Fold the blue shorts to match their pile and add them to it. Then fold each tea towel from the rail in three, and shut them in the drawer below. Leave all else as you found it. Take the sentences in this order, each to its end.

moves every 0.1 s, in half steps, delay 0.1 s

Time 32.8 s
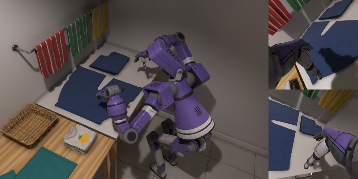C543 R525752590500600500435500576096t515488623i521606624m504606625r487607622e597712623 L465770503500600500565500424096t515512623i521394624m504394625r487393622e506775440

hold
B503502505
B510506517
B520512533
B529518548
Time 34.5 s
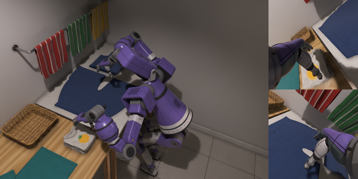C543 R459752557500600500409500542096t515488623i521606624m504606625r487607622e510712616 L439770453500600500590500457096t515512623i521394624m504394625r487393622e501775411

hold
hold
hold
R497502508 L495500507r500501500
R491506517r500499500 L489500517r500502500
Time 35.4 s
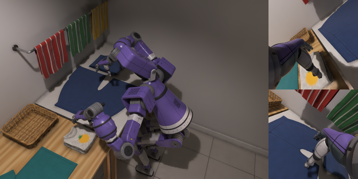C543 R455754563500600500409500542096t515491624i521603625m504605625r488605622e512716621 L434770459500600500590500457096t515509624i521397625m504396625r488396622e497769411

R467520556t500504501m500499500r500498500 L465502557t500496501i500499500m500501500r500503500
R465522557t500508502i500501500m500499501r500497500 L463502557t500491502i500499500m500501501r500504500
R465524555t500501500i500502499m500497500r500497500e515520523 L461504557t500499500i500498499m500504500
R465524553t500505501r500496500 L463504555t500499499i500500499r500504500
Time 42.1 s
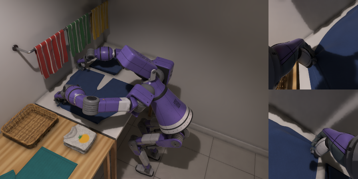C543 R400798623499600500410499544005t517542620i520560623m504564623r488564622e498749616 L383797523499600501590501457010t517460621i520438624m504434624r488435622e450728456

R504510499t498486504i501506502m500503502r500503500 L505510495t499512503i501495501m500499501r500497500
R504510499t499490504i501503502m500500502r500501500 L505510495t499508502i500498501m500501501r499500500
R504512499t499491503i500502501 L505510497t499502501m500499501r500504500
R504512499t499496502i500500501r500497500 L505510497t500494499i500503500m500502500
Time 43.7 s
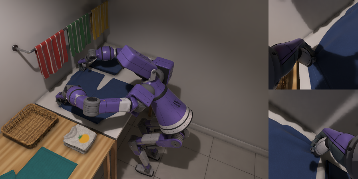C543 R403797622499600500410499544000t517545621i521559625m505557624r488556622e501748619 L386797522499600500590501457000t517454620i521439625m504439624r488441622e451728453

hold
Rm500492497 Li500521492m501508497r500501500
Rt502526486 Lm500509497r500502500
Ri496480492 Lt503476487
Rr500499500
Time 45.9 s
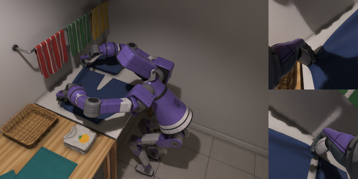C543 R410783618495600503410495543000t516546621i518560625m504556624r488553622e507742625 L387792521496600501590504457000t517454621i520439625m505440624r488444622e453726450

R520466489502500502500e515476510 L505486497502500502500
R522466489502500502500 L505486497501500504500
R524470492502500502500i502477490 L507486497501500504500
R524466490501500504500 L507484497501500504500
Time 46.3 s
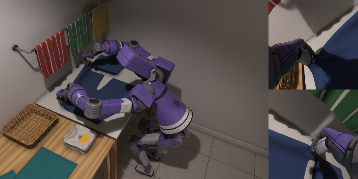C543 R414776616493600504410492543000t516546621i518560625m504556624r488553622e511738628 L388788520493600503590507457000t517454621i520439625m505440624r488444622e454725448

R524468490 L507486497501500504500
R524468490502498502500 L507486495501500504500t503475487
R524470490502498502500 L509486495502500502500
R526470488501500504500 L509486495502500502500m500509496
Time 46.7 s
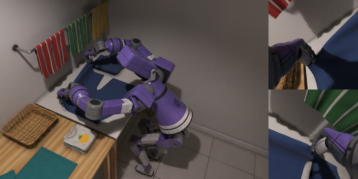C543 R419769614490599505410489542000t515546621i517560625m504556624r488553622e515735631 L389785520490599504590510457000t517454621i520439626m505440625r488444622e456724446

R528468486 L509486495503500505500t503475486
R528470488502500502500 L511488496i499523491m500510496r500501499
R528472488502500502500e517480507 L511488496501500504500
R528472488501500504500 L509486495501500504500
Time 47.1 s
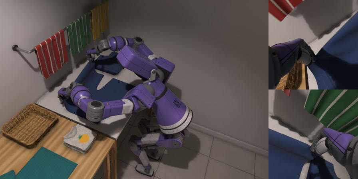C543 R426762611487599507411486542000t515546621i517560625m504556624r488553622e520731634 L392782519487599506590514458000t515454621i516439626m504441625r488445622e458724442

R524478488 L507488495r500501500
R522482491 L507492495502500502500
R515484494500500500500 L507494497i504523491
R511490496 L505496497m501510496
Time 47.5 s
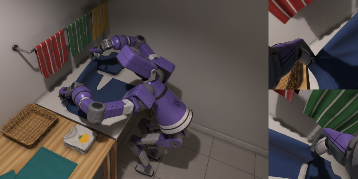C543 R430757609486599507411484542000t515546621i517560625m504556624r488553622e522729635 L393780518485599507589516458000t515454621i515439626m504441625r487445622e460724440

R507496497 Lt504474486r500501500
Li504523490
hold
R500498500500500502500 Li503524490r500501500
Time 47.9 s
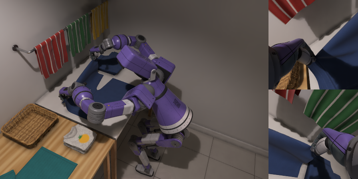C543 R431757609486599507411484542000t515546621i517560625m504556624r488553622e523729635 L393780518485599507589516458000t516454622i517439626m504441625r487446622e460724439

Lt504473485
R500500500 Lm500511495r500502500
hold
hold
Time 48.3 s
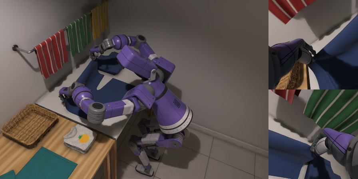C543 R431757608485599507411484542000t515546621i517560625m504556624r488553622e523729635 L393780518485599507589516458000t517452621i526441626m504441625r487447622e460724439

hold
hold
hold
hold
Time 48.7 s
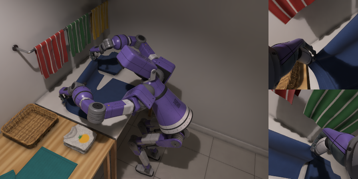C543 R431757608485599507411484542000t515546621i517560625m504556624r488553622e523729635 L393780518485599507589516458000t517452621i526442626m504441625r487448622e460724440

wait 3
B499500500
B493500500
B480500500
B465500500
B452500500
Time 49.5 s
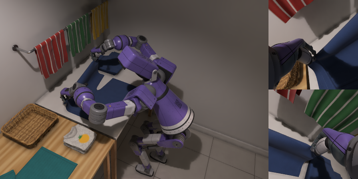C543 R437757606486599507411484542000t515546621i517560625m504556624r488553622e530729632 L400780515486599507589516458000t517452621i526442626m504441625r487448622e467724436

B443500500
B441500500
L500500500 B443500500
B450500500
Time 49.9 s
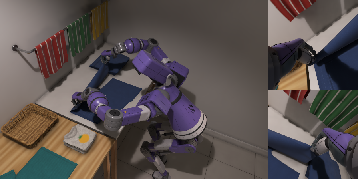C543 R458757596485599507411484542000t515546621i517560625m504556624r488553622e547729624 L420780505485599507589516458000t517452621i526442626m504441625r487448622e484724428

B460500500
B473500500
B488500500
hold
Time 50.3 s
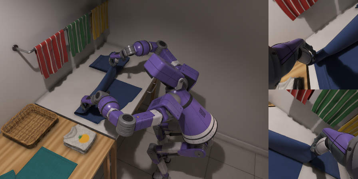C543 R472756589485599507411483542000t515546621i517560625m504556624r488553622e563729616 L435779499485599507589517458000t517452621i526442626m504441625r487448622e500724421

hold
hold
hold
hold
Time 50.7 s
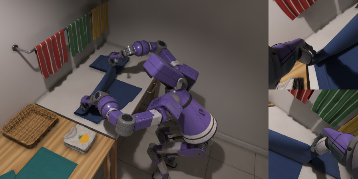C543 R471757590485599507411484542000t515546621i517560625m504556624r488553622e563729616 L434780499485599507589516458000t517452621i526442626m504441625r487448622e500724421

hold
hold
hold
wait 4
R505502497 L502500498
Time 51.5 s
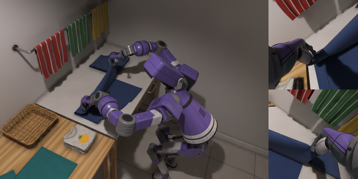C543 R471757590485599507411484542000t515546621i517560625m504556624r488553622e563729616 L434780499485599507589516458000t517452621i526442626m504441625r487448622e500724421

R511504494 L504502499
R519506493500500498500 L505502497
R524508490498500498500 L507504497
R528510486498500498500 L509504495
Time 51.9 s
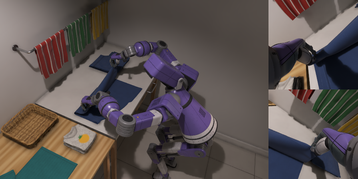C543 R475758588486599507411484542000t515546621i517560625m504556624r488553622e565729617 L435780499485599507589516458000t517452621i526442626m504441625r487448622e501725420

R533514483498500498500 L511506496
R535514483499500496500 L511506496
R535516483499500496500 L511508496
R535518483499500496500 L511508496
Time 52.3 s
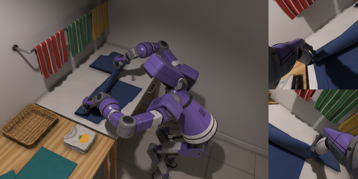C543 R481761585488599506411486543000t515546621i517560625m504556624r488553622e567730619 L437781498485599507589516458000t517452621i526442626m504441625r487448622e501725419

R535520483e517500509 L511508494
R533518483499500496500 L511508494500500502500
R531520483 L511508496
R531522485497500495500 L509508495
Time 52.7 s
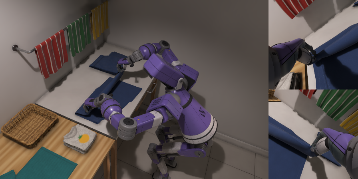C543 R489765581490599505410489543000t515546621i517560625m504556624r488553622e570731621 L439783497484599507589517458000t517452621i526442626m504441625r487447622e502727416

R530524487 L509510497
R530524487499502496500 L509510495
R528524486499502496500 L507510495502500500500
R526524486 L507510495
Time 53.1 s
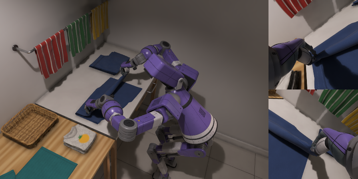C543 R495770578492600504410491543000t515546621i517560625m504556624r488553622e572733622 L441785496484599507589517458000t517452621i526442626m504441625r487447622e503728415

R526526486499500496500 L507510497
R526528486499498496500 L507510497
R526530488499498496500 L507512497
R526530488499500496500e507506505 L507512497
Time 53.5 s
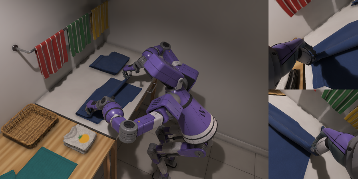C543 R502777575495600503410494543000t515546621i517560625m504556624r488553622e573736623 L442788495484598508589518458000t517452621i526442626m504441625r487447622e504730414

R524532488e505504505 L507510497
R522532487496500497500 L507512497
R524536488497500495500 L507512497
R522536489499500496500 L504512499
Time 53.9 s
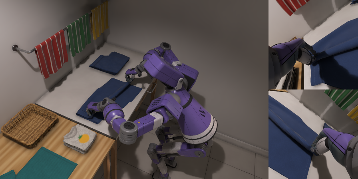C543 R507784572497600501410497543000t515546621i517560625m504556624r488553622e574738623 L444790495484598508589518458000t516452621i526442626m504441625r487447622e504731413

R520534491499500496500 L505512497
R518530491 L505512497
R515526492 L502510498
R511522496500500498500 L502508498
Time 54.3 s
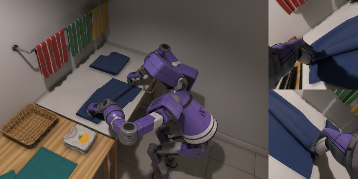C543 R511790570499600500410499543000t515546621i517560625m504556624r488553622e574741624 L445793494484598508589518458000t516452621i526442626m504441625r487447622e504732413

R507514497
R504508499 L500502500
hold
R502500500
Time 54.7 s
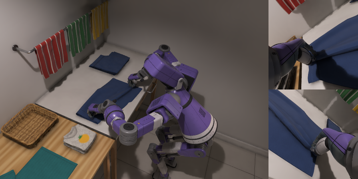C543 R512792570500600500410500543000t515546621i517560625m504556624r488553622e574742624 L445793494484598508589518458000t516452621i526442626m504441625r487447622e504732413

hold
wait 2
R502500500498500498500t504526486i503477491 L502500498498500498500
R504500499497500495500t503518492i503481493m500495498r500502500 L505500497497500495500t502483491i494517493m500508496r500499500
R504500499497500495500t500501499i502491497m499500500r500505500 L505498497497500495500t500501499i495507497m500503498r500495500
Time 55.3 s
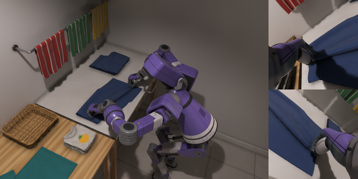C543 R512792570501600500410501543000t517546621i519560626m505556624r488553622e574742624 L445793494485599507589516458000t516452621i526442626m504441625r487447622e504732413

R504498499t498490502i501499499m500504501r500507500 L504498499497500495500t499512503i497501499m500501500r500494499
R505498497499500496500t498484502i501504499m500509501r500508500 L504500499497500493500t500518504i498495500m501495500r500492499
R505500497497500495500t498487503i501502500m500504501r500503500 L505500497i498496500m501498500r500496500
R505500497497500495500t499489501i501507500m500506500r500506500 L505498497499502496500t500512501i499492500m500493500r500493500
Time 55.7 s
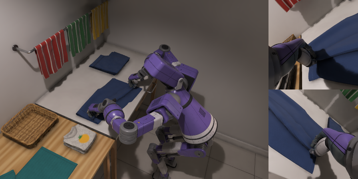C543 R513792569504600498410504543012t515534624i521561625m504561625r488561622e574742624 L446793493489599505590512457011t515466624i522440625m504439625r487440621e504731413

R504500499497500495500t500496500i500503500m500503500r500504500 L506498499497502493500t500502500i500499500m500499500r500498500
R504498499499500496500t500494500i500507500m500507500r500508500 L504498499497500493500t500504499i500494500m500494500r500493500
R504500499499500496500t500499500i500503500m500503500r500503500 L505498497497500495500t500500499i500498500m500498500r500497500
R509498495497500493500t500495500i500506500m500506500r500506500 L511498494497500495500t500506500i500493500m500493500r500493500
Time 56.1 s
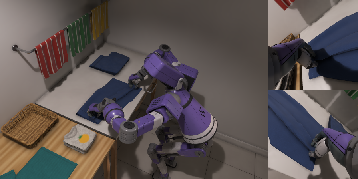C543 R514792569507600496410508543026t515526624i521567625m504567625r488567622e574742624 L447793493493600503590508457023t515473624i521434625m504434625r487434621e504730413

R515498492495500491500t500498500i500502500m500502500r500502500 L517498493497500493500t500502500i500498500m500498500r500498500
R518496491496500489500t500495500i500505500m500505500r500505500e500488500 L520496491497500491500t500506500i500494500m500494500r500494500
R517498493496500489500t500497500i500502500m500502500r500502500 L520496491497500493500t500502500i500498500m500498500r500498500
R515498492496500489500t500495500i500505500m500505500r500505500 L520496491497500493500t500506500i500495500m500495500r500495500
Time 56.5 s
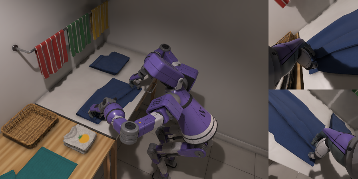C543 R518792567514599493411516543035t515522624i521572625m504572625r488573622e574740624 L452792491498600501590502456035t515478624i521428625m504428625r487428622e505730412

R517496493494500489500t500497500i500502500m500502500r500502500 L520496491497500493500t500502500i500498500m500498500r500498500
R517496493494500489500t501495500i500504500m500504500r500504500 L520496491495500493500t500505500i500495500m500495500r500495500
R517498493495500491500t501497500m500502500 L522498491495500493500t500502500i500498500m500498500r500498500
R515498492495500491500t500496500i500504500m500504500r500505500 L520496491497500491500t501505500i500495500m500495500r500495500
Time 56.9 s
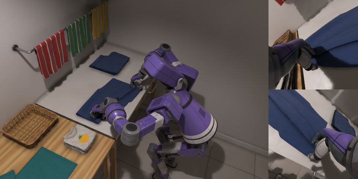C543 R522791565521597489412524542043t515518624i521576625m504576625r488576622e575740624 L455791489502600498590497456042t514482624i521424625m504424625r487424622e507730411

R515494492496500489500t500498500r500503500 L518494491497500493500t501502500i500498500m500498500r500498500
R509484495t500497500i500503500m500504500r500503500 L515484492499500496500t500504500i500496500m500496500r500496500
R505472497m500502500 L511470494i500498500m500498500r500498500
R502466498t500497500i500503500m500503500r500503500 L509464495t500504500i500497500m500497500r500497500
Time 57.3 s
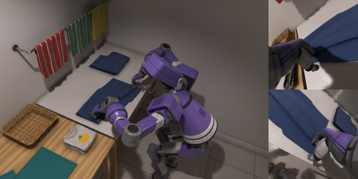C543 R524788564526596487414529542050t515514624i521579625m504580625r488580622e575739624 L459789487506600497590493456050t515485624i521421625m504420625r487420622e508730409

R500464500 L507464497t500502500
R498464502t500497500i500503500m500502500r500503500 L507464497t500503500i500497500m500498500r500497500
R500466500m500502500 L509464497m500498500
R500466500t500497500i500502500m500502500r500502500e501476494 L509462497t500503500i500498500m500498500r500498500
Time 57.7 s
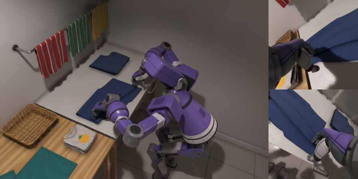C543 R524781564526596487414529542056t515511624i521582625m504582625r488583622e575735623 L461781486506600497590493456056t515489624i521418625m504418625r487417622e510729408

R500466500 L507466495m500498500
R500480500 L505480497t500501500i500499500
hold
R500500500 L500498502
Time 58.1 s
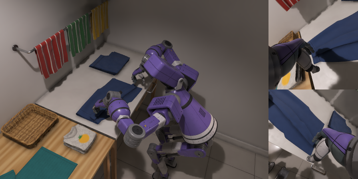C543 R524775564526596487414529541060t515509624i521584625m504584625r488585622e575731623 L462776486506600497590493456060t515491624i521416625m504416625r487416622e512727407

hold
R498500500
R492500499 L497502508498500498500
R482500499 L496502515497500495500
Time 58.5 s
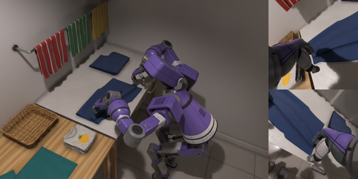C543 R524775564526596487414529541060t515509624i521584625m504584625r488585622e575731622 L462775486506600497590493456060t515491624i521416625m504416625r487416622e511727407

R472502500498500498500 L492502527497500493500e480478527
R464504498 L490502535497500491500e474474538
R456506495498500498500 L488506539496500489500e470470548
R454506495498500498500 L487508543494500489500e469470554
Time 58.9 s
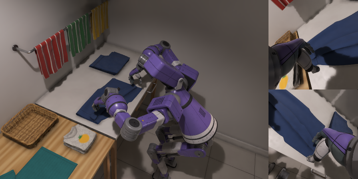C543 R516776563528595486414531541060t515509624i521584625m504584625r488585622e569732620 L460776493513599494589485457060t515491624i521416625m504416625r487416622e506721416

R452508497498500498500 L487510545494500489500
R454510497498500498500 L487510543494500489500
R458512495498500498500 L488510539496498489500
R460514496500500498500 L486512538496498489500
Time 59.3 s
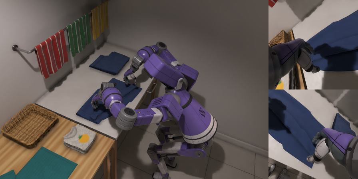C543 R507778562530594485415534541060t515509624i521584625m504584625r488585622e562733617 L458778502522597489587476458060t515491624i521416625m504416625r487416622e500716428

R462514496500500498500 L486516536496500489500
R462516494498500498500 L487516534494500489500
R464518494498500498500 L487518532496500489500
R466520495 L489520531497500491500
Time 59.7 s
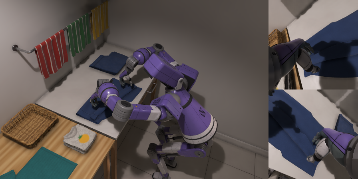C543 R499781561533593484416536540060t515509624i521584625m504584625r488585622e557735613 L455781509530594485585467459060t515491624i521416625m504416625r487416622e495715439

R468524495 L488524526499500496500
R472530496498500498500e482508487 L488528524498500498500
R476532496 L490532523498500498500
R478532497 L491530519498500498500e485524520
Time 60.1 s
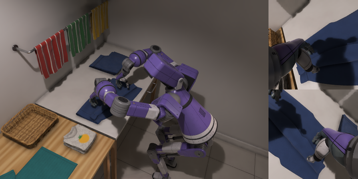C543 R493786560534593484416538540060t515509624i521584625m504584625r488585622e553737611 L453786514533593484584463460060t515491624i521416625m504416625r487416622e492716445

R485528496 L494524513e487530508
R490518496 L495518507e491520505
R496508499 L497508504e495510503
hold
